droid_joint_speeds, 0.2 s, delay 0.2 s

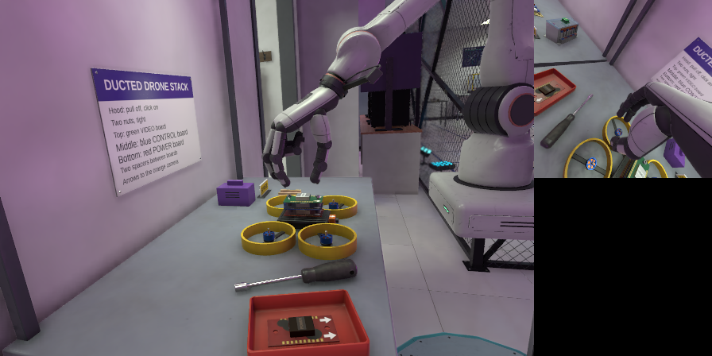R joints -25 -6 132 -10 17 2, 510 227 1044, 4 1 -100, 92 40 4, 47, tips 21 32 177, 34 101 178, 9 100 178, -14 57 94, -31 56 84. Torso joints 562. Base. Camera 383 887 1215, 28 -93 -25, -96 -27 -8

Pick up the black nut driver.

[0.07, 0.10, -0.09, 1.07, 0.19, -1.58, 0.66, 0.000, 0.000, 0.000, 0.000, 0.000, 0.000, 0.000, 0.000, 0.000, 0.000, 0.000, 0.000, 0.000, 0.000, 0.000, 0.000, 0.000, 0.000, 0.00]
